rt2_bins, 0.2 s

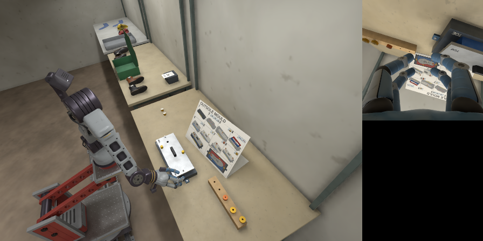R 638 -377 124, 76 -6 -65, -16 95 -28, 35, tips 18 -25 146, 18 25 147, -18 25 147, -18 -25 147. Base. Camera 539 -878 1035, 22 68 -69, 91 -41 -11

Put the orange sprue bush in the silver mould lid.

0 149 109 128 68 139 167 184 128 128 128 128 128 128 128 128 128 128 128 128 128 128 128
